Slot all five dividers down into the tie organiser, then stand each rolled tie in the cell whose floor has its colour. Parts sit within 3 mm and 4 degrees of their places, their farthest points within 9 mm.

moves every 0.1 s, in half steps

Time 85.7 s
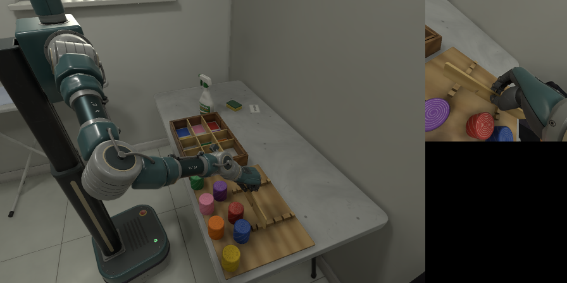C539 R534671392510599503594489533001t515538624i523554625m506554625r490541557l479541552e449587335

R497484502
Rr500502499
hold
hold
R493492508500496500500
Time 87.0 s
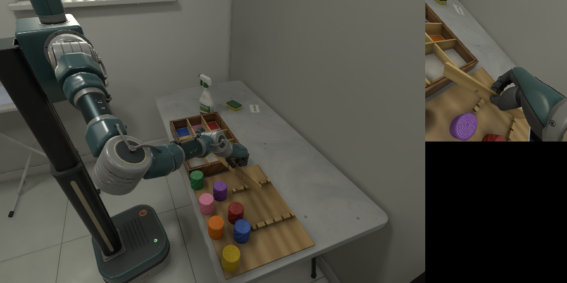C539 R522664419508599506577490563001t515538624i523554625m506554625r490543556l478541551e454588338

R451494608501460502500
R451494608500460500500
R451496608500460500500
R452496610500460500500
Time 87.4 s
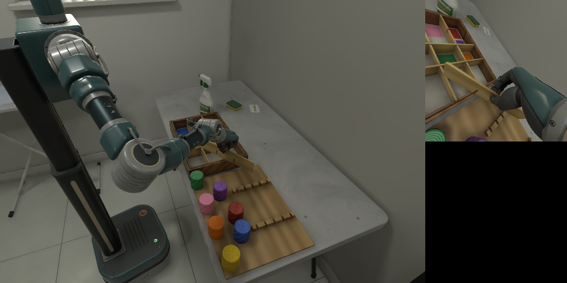C539 R513664440506600508557490582001t515538624i523554625m506554625r490543556l478541551e459596347

R452498610500460500500
R451498608500460500500
R451498608501460502500
R451500608501460502500
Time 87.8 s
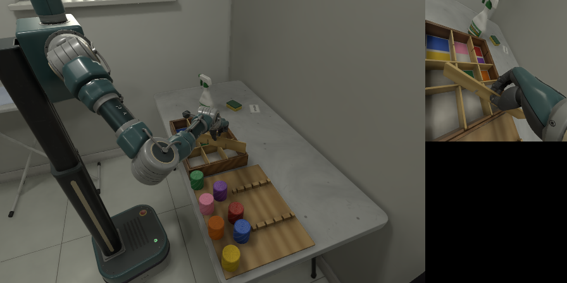C539 R504663462503600509532491594001t515538624i523554625m506554625r490543556l478541551e465605360

R451500608500460500500
R451502608498460501500
R451502608500460500500
R453502607500462500500
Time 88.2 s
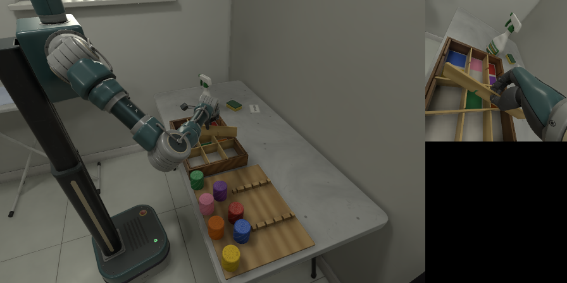C539 R495664484500600509505491600001t515538624i523554625m506554625r490543556l478541551e470612378

R453504603500462500500
R456504596500464500500
R459508590500468500500
R464508578500472500500
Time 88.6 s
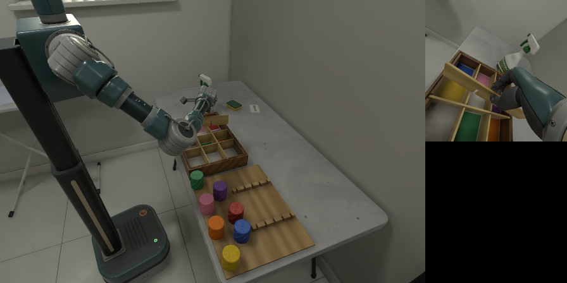C539 R486665503498600508480492598001t515538624i523554625m506554625r490543556l478541551e473615398

R468512569500476500500
R475516553499480498500
R480520541500484500500
R488520523
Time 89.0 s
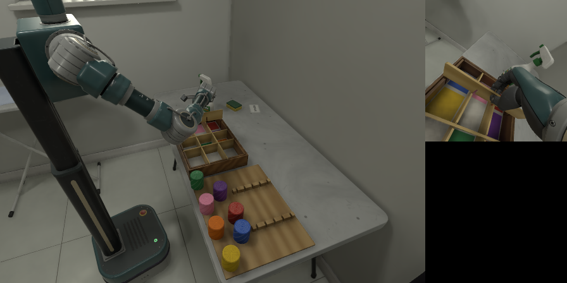C539 R481669515497600507466492594001t515538624i523554625m506554625r490543556l478541551e472616412

R493520511
R497512502501500497500
hold
hold
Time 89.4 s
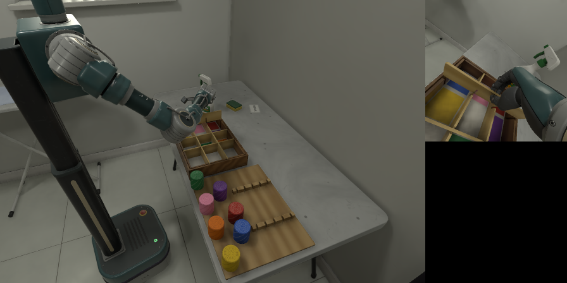C539 R481671516498600507465492593001t515538624i523554625m506554625r490543556l478541551e471616413

hold
R498504501
R499510503
R499514503498500501500
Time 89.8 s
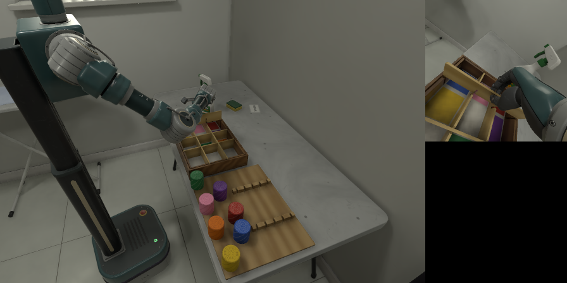C539 R481673517498600507465492593001t515538624i523554625m506554625r490543556l478541551e471617414

R498514504
R498514501
R497516499
R497516499
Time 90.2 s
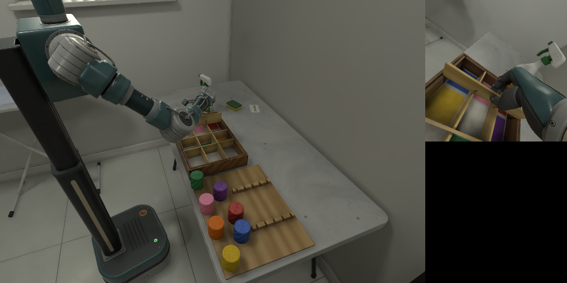C539 R481676517497600507465493593001t515538624i523554625m506554625r490543556l478541551e470617415

R496514500
R496510500
hold
hold
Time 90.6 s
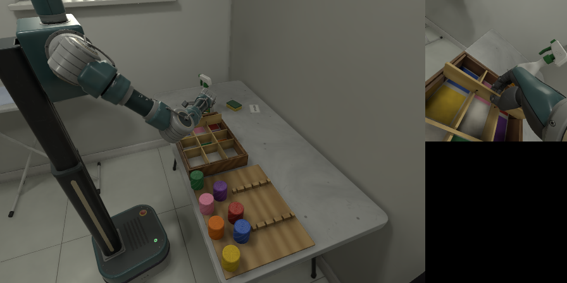C539 R481678517497600507465493593001t515538624i523554625m506554625r490543556l478541551e469618415

hold
R501502502t502519492i498489495m500492496r500500501l500500501
R504502502500502500500t504530485i497484492m499487493
R504504502t504531484i497483492m499486492
R501506502r500500499
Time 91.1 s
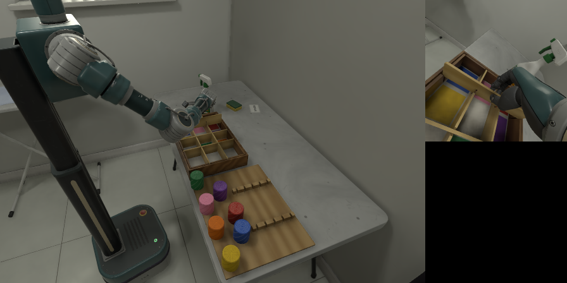C539 R481678517497600507465493594000t516539623i527553625m503553624r490543557l478541552e469618416

R493508499l500500499
R486508496m503487493
R486510496
R491512496
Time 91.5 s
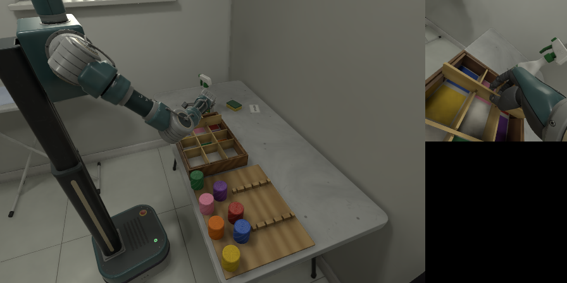C539 R481679517497600507466492594000t516538624i528552624m501553624r490542556l478541551e469619415

R497514499
R501512502t503532484i491484492m504486492
R501514502
R498514501i491483491
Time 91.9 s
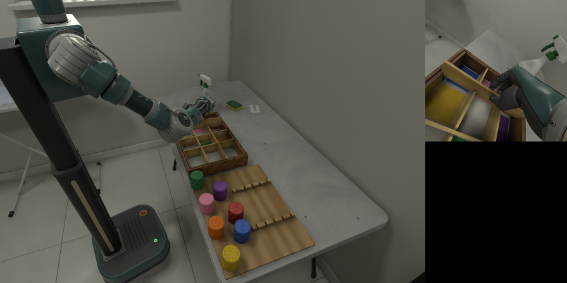C539 R482681517497600507466492594000t517538624i529552624m503553624r490542556l478541551e468619417

R492514498
R485510494
R488510495
R492514498
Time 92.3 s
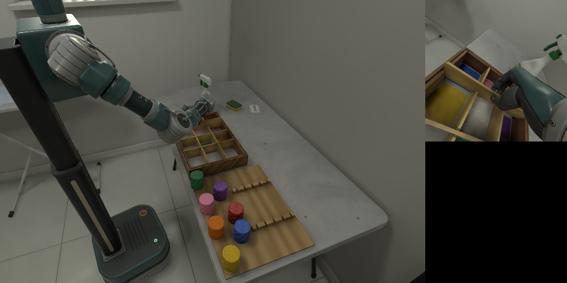C539 R481683517497600507466492594000t514539623i523553625m504553625r490542556l478541551e467620416

R498514501
R504516502
R504514502
R501512502
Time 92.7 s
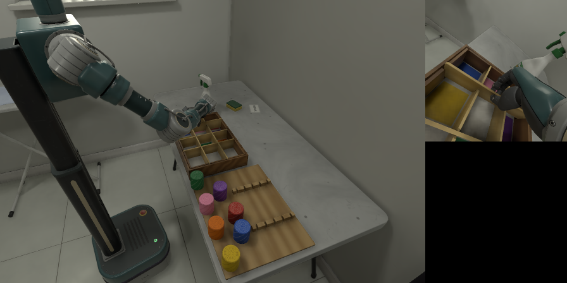C539 R481685517497600507465493594000t514539623i523553625m504553625r490542556l478541551e467620418

R496512498
R492512498
R492512498
R495512498
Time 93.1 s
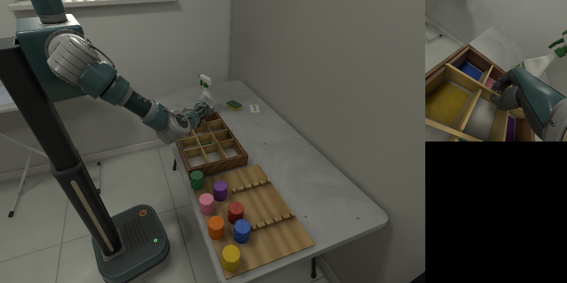C539 R481687517497600507466492594000t514539623i522553625m504553624r490542556l478541551e466621418

R498514501
R501514502
R500514500
R498510501
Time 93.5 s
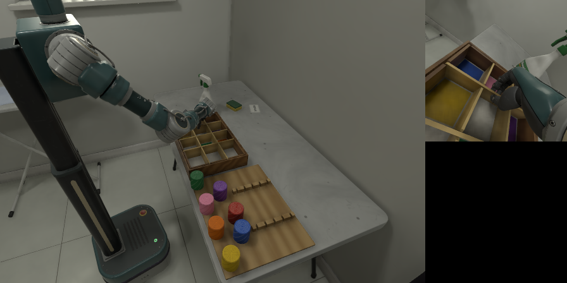C539 R481689517497600507465492594000t514539623i522553624m504553624r490542556l478541551e465621419

hold
hold
R497510499t503524489i498487494m501489494
Rt501509497i499495498m501496498
Rt500499500i500501500m500501500
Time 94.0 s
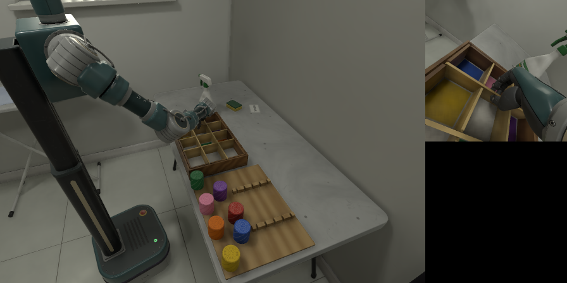C539 R481690517497600507466492594000t514538624i523554625m504554624r490542556l478541551e465621419

Rt500499500
R497506499t500499500i500502500m499502500
Rt500499500i500502500m499502500
Rt500499500
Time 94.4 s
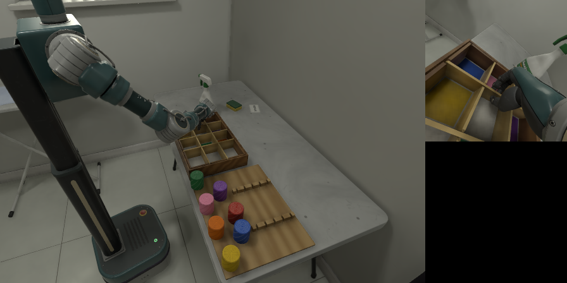C539 R481691517497600507466493594005t514536624i523556625m503556625r490542556l478541551e465622419

hold
Rr500500501
Ri500501500m502502500r500497503l500499501
Rt501499500i500502500r500498506l501498505
Ri501502501r500499504l501499504
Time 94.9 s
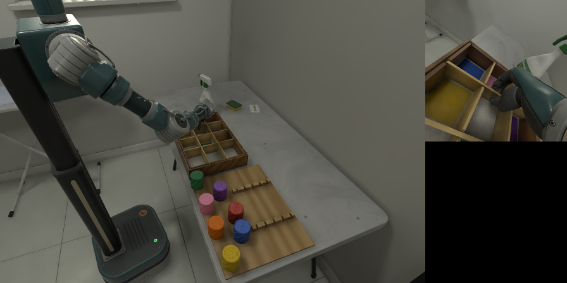C539 R481691517497600507466493594008t514535624i523558625m505558625r490540560l478540554e465622419

R498494501m501501501r500500503l501499506
R498488501r500501504e510492497
R498476501l500499504
R497464499t500500501m501500500r500500503l500500502
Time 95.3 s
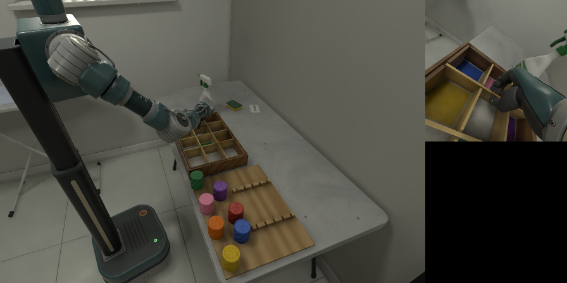C539 R481688517497600507465492594009t515535624i524559626m506559626r490541564l478539559e466620418

R497460499
R497468499r500499501
R498480501
Rr500500501
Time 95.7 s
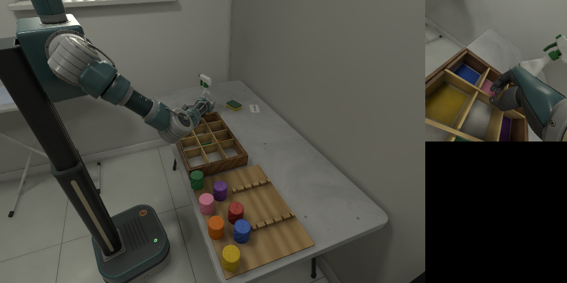C539 R481682517497600507466493594009t515535625i524559626m506559626r490540566l478539559e468619416

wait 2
Ri500501500
Rt500495501i500507502m499497497
Rt500481502i499522503m499487485
Rt500465501i495536501m499483466
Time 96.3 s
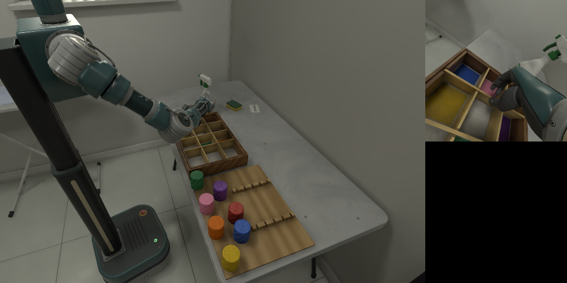C539 R481682517497600507466493594017t515529626i524568628m506554620r490540566l478539559e468619416

Rt500462498i495537497m499489457
Rt501471496i493525495m501498467
Rt500484496i495512496
Rt500493498m501501494
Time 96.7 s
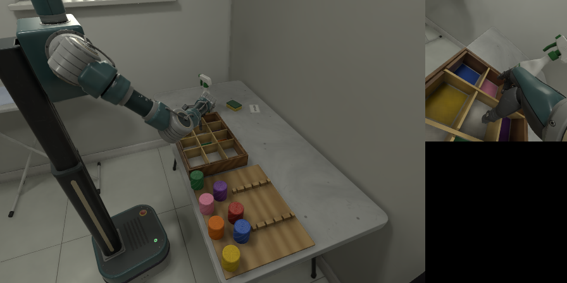C539 R481682517497600507466493594068t515490624i517604624m506543576r490540566l478539559e468619416

hold
R497496499t500507502i499498501
R496486498t500514502i499492502
R498474492501500497500t500516501i500489502
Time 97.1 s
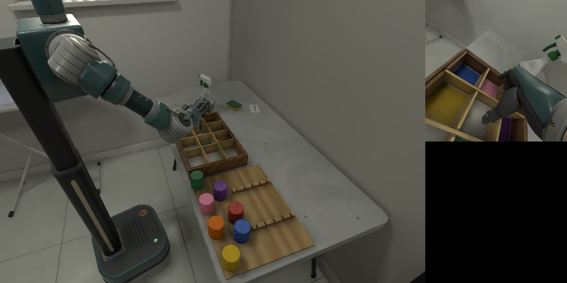C539 R481681517497600507465493594063t515494625i515602625m506543574r490540566l478539559e469619416

R499460473502504495500i500488501
R497454451501510493500t500502500
R500460422501514490500t500501500i500498498
R498472403502518487500t500505500i500505500
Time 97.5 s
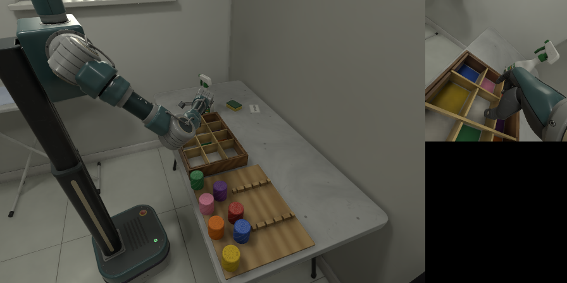C539 R481673508502600508470493595048t515503625i515590626m506543574r490540566l478539559e471617403

R499486388500520484500t501517499i501494501m500500498r500500498l501500498
R497492385500520484500t501500500i500499500m500501500r499500500l501500500
R498496384500520484500t501509500i501486499m500500499r500500499l500500499
R498498384500520484500t499491500i499502499m500500501r500500501l500500501
